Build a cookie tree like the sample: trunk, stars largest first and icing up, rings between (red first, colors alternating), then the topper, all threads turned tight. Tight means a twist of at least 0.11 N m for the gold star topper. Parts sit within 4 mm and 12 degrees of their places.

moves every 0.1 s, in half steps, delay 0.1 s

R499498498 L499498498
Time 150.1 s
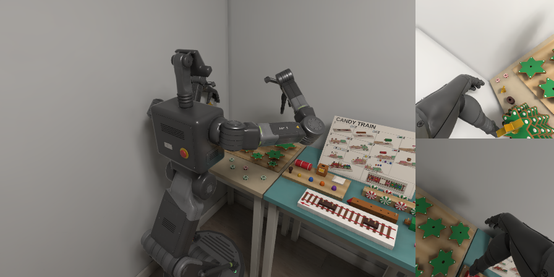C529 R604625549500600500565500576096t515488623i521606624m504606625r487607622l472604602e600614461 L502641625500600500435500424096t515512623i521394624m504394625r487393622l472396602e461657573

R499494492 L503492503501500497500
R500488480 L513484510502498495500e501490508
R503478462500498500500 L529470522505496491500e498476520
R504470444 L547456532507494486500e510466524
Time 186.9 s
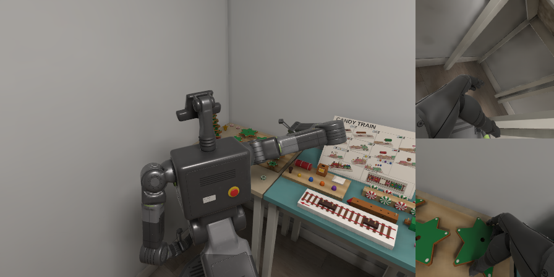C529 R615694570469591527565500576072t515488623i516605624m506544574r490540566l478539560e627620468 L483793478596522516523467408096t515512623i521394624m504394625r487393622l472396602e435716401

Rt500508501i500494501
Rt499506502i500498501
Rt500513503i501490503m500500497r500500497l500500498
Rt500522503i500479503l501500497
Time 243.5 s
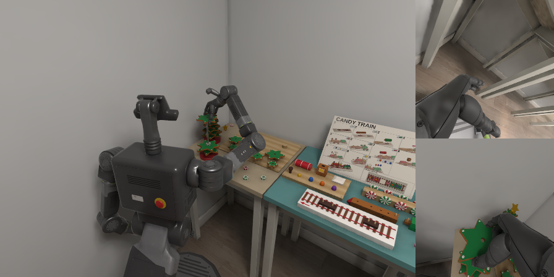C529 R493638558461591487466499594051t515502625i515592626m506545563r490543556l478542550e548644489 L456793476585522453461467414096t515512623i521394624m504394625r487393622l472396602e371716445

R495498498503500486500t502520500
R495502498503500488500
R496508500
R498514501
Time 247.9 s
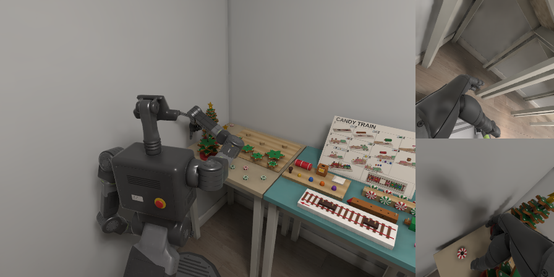C529 R466677579481598503517500599059t515497624i515597625m506544574r490541566l478540559e525654500 L456793476586522453461467414096t515512623i521394624m504394625r487393622l472396602e370716445

R477570482499514498500
R486546488499508498500e491522495
R496522495e499506498
R499506498
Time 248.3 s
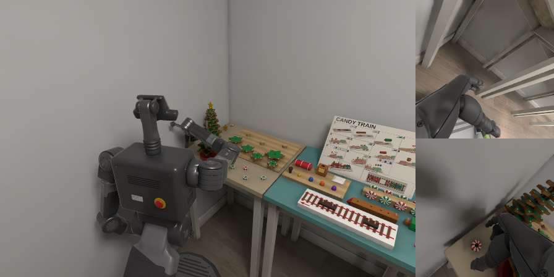C529 R460691576483598505528500596059t515497624i515597625m506544574r490541566l479540559e521662499 L456793476586522453461467414096t515512623i521394624m504394625r487393622l472396602e370716445

hold
hold
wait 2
R504498498
hold
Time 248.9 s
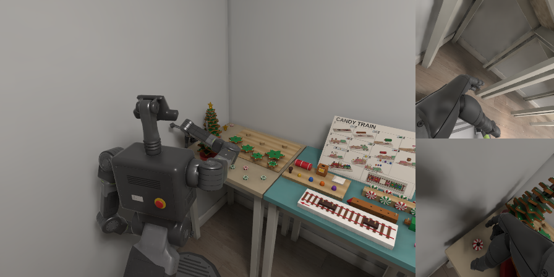C529 R460692575484599505528500596059t515497624i515597625m506544574r490541566l479540559e521662499 L456793476586522453461467414096t515512623i521394624m504394625r487393622l472396602e370716445

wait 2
R502500499t500503500i500497500
R504504498t500508500i500492500
R504512498t500511500i500489500
R504522498t500511500i500489500
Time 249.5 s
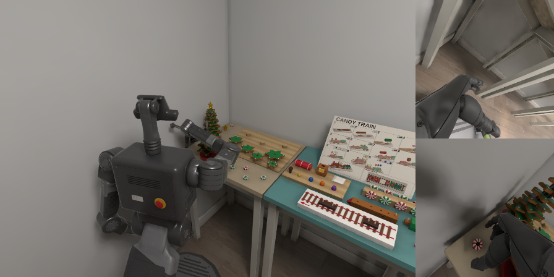C529 R460693575484599505528500596053t515500625i515593626m506544574r490541566l479540559e521662499 L456793476586522453461467414096t515512623i521394624m504394625r487393622l472396602e370716445

R502530499t500511500i500489500
R502534499t500510500i500489500
R500526500t500510500i500488500
R500514500t500509500i500488500
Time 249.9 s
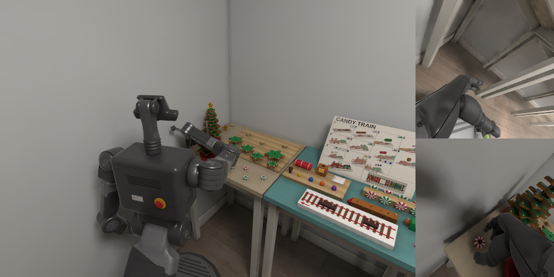C529 R461698575484599505528500596032t515514625i515579626m506544574r490541566l479540559e521665498 L456793476586522453461467414096t515512623i521394624m504394625r487393622l472396602e370716445

Rt500509500i500488500
R501498497t500510500i500494500
R501486497t500501499
R502468499t500504499i501493498m500500499r500500499l500500499
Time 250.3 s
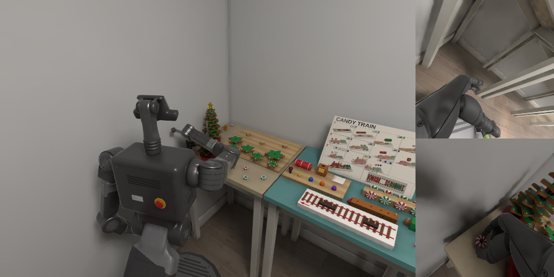C529 R461700575484599505528500596016t515524625i515566626m506544574r490541566l479540559e521666498 L456793476586522453461467414096t515512623i521394624m504394625r487393622l472396602e370716445

R506440498501494502500t501508497i502486496m500500497r500500497l500500497
R512414493501488502500t501513497i502485495e520458506
R522396486500480500500t501514497m500500497r500500497e534450503
R526390480500472500500t501515497m500500497r500500497l501501498e539444500
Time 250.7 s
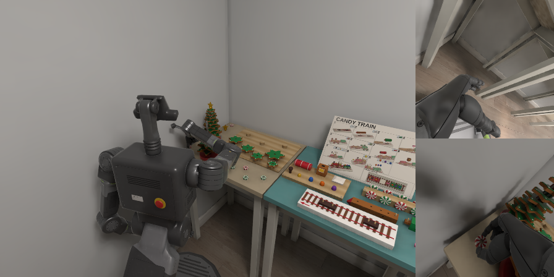C529 R461690575483598505525500597015t515524624i516563625m506544572r490541564l479540557e523662499 L456793476586522453461467414096t515512623i521394624m504394625r487393622l472396602e370716445

R532390478498466501500m500500497l501501498
R536388478500466500500m500500497r500500497l500501498
R541390478500466500500m500500497r500500497l500500498
R544394476500466500500
